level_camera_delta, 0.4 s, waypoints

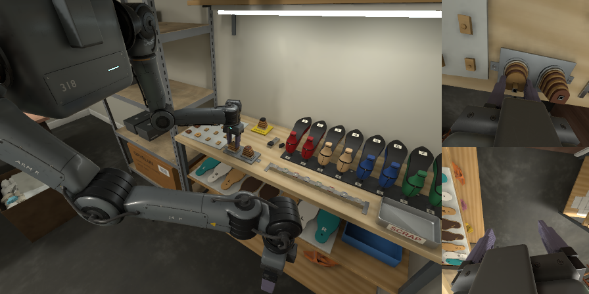R 110 583 262, 0 100 0, -36 0 -93, 94. L 42 640 911, 0 100 0, 80 0 -60, 40. Base. Camera 699, -2 59 81, 100 4 0

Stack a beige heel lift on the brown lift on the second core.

R500500500 L500501500500500500511 B500500500
